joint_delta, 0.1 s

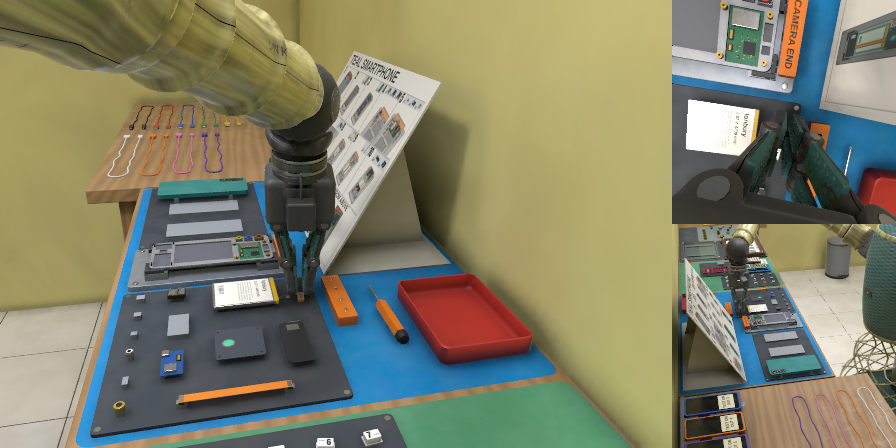R joints 124 30 55 102 -60 -62 -22, 742 -51 28, 2 14 -99, 98 -19 0, 7. Torso joints 419. Camera 603 -649 359, 28 88 -39, 96 -29 2

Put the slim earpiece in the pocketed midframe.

R522495492504505504599498 T501
